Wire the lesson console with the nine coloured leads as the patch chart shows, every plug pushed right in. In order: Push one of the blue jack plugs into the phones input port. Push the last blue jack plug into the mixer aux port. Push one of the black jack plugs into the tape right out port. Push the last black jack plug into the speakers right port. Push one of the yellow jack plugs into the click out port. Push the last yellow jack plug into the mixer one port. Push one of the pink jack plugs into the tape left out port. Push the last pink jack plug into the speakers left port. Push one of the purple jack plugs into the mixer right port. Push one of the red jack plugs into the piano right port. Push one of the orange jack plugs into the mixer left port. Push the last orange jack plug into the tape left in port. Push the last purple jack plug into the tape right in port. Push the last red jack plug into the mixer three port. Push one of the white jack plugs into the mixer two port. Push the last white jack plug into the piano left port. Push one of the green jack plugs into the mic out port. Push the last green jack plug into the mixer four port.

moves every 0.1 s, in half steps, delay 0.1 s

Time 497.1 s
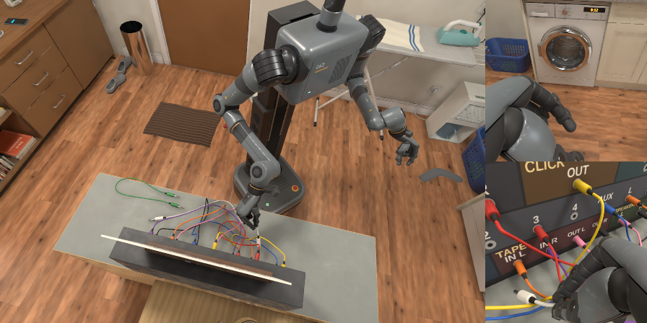C558 R521744330538584461416514448000t517539625i524552625m506545563r486543556e487700445 L678731396498583444403485481012t517473623i525434625m506456575r487460567e638709505

R527502525501470498500
R520502517501478498500
R512502510500488500500
R504500505500496500500e490492501
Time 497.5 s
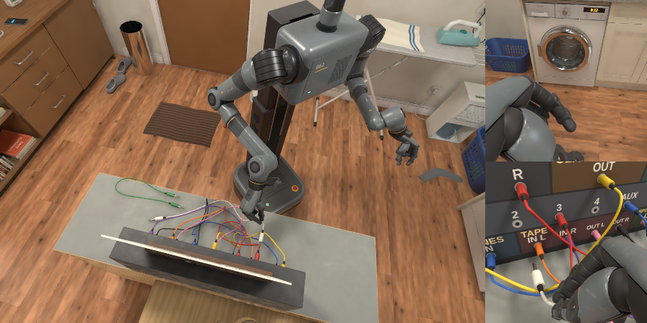C558 R526744334544584468426514434000t517539625i524552625m506545563r486543556e482697448 L677731396498583444403485481012t517473623i525434625m506456575r487460567e638709505

hold
hold
hold
R501492498
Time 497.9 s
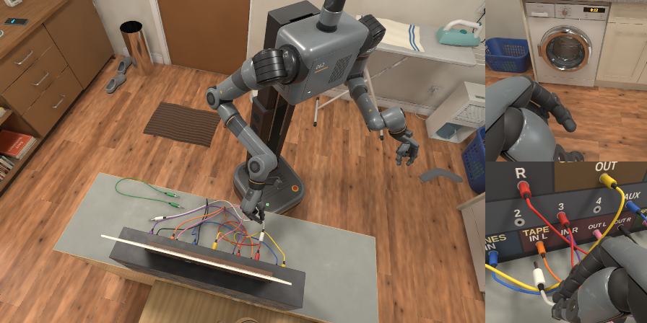C558 R526744335544584469426514434000t517539625i524552625m506545563r486543556e482696447 L677731396498583444403485481012t517473623i525434625m506456575r487460567e638709505

R500482496
R500470493
R499460490
R500456493500498500500
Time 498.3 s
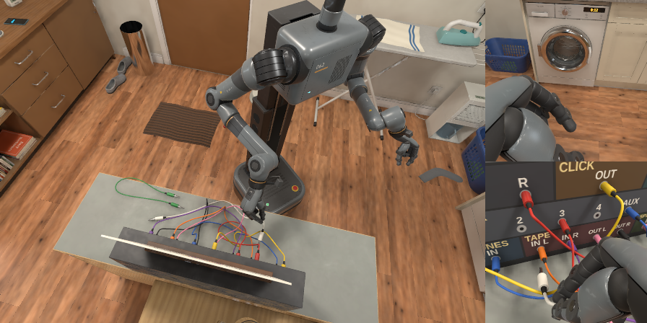C558 R526738333544584469426514434000t517539625i524552625m506545563r486543556e481696446 L677731396498583444403485481012t517473623i525434625m506456575r487460567e638709505

R502456497500496500500e484492487
R505460503500494500500e483488494
R507466512500494500500e484486502
R511482524500490500500
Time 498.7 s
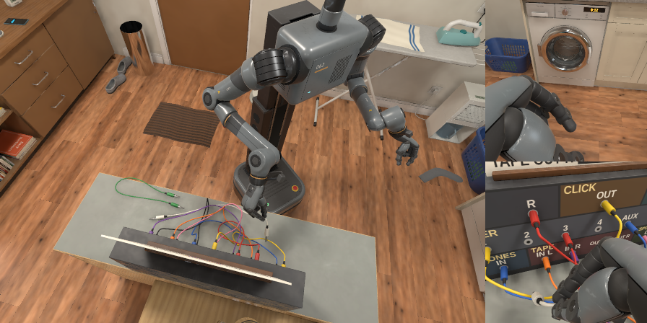C558 R527730334545584470428514432000t517539625i524552625m506545563r486543556e478694445 L677731396498583444403485481012t517473623i525434625m506456575r487460567e638709505

R514496533500486500500
R514504530500488500500
R509506523500492500500
hold
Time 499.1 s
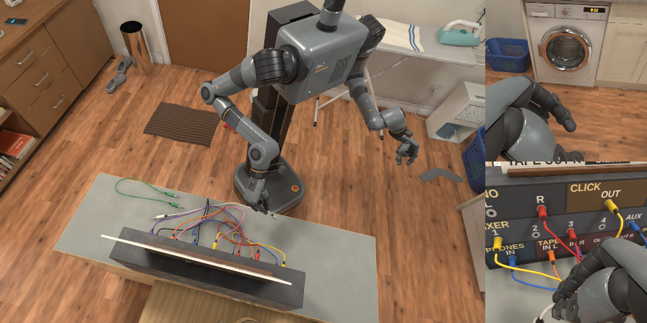C558 R530730340547584474434514426000t518539625i524552625m506545563r486543556e476690449 L677731396498583444403485481012t517473623i525434625m506456575r487460567e638709505

R501502503
hold
hold
hold
